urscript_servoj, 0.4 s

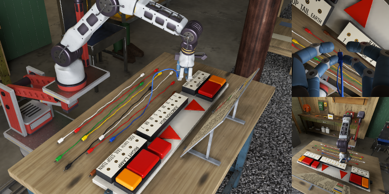R joints -10 37 70 9 81 60, 912 149 1029, -16 13 -98, 59 -78 -20, 20, tips 18 -18 131, 18 18 131, -18 11 144, -18 -11 144. Torso joints 353. Base. Camera 1449 -960 1807, -45 67 -60, 83 56 1
servoj([-0.1758, 0.6524, 1.2146, 0.1613, 1.4111, 1.0529])
rq_move(216)
set_thumb([0.018, -0.018, 0.131])
set_index([0.018, 0.018, 0.131])
set_middle([-0.018, 0.011, 0.144])
set_ring([-0.018, -0.011, 0.144])
set_torso([0.353])
set_base([0.000, 0.000, 0.0000])

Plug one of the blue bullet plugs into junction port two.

servoj([-0.2166, 0.7624, 1.1553, -0.0928, 1.4414, 1.3754])
set_middle([-0.018, -0.007, 0.135])
set_ring([-0.018, 0.007, 0.135])
